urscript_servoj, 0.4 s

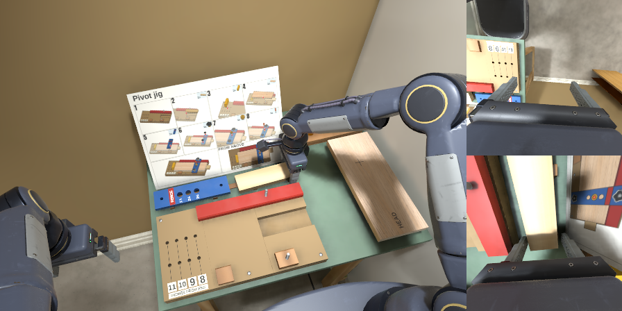R joints -10 59 6 82 -33 50 -53, 531 -69 881, -1 0 -100, 100 0 -1, 70. L joints 19 2 -16 105 -18 62 -28, 317 453 1073, 0 0 -100, 0 100 0, 110. Torso joints 577. Base. Camera 81 177 1673, 57 -10 -82, -23 -97 -4
servoj([-0.1800, 1.0281, 0.0970, 1.4344, -0.5710, 0.8660, -0.9209]) # right
rq_move(93) # right
servoj([0.3346, 0.0415, -0.2828, 1.8354, -0.3095, 1.0799, -0.4946]) # left
rq_move(0) # left
set_torso([0.577])
set_base([0.000, 0.000, 0.0000])

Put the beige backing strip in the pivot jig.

servoj([-0.1841, 1.0183, 0.1041, 1.4473, -0.5802, 0.8620, -0.9400]) # right
rq_move(186) # right
set_base([0.000, 0.000, 0.0002])
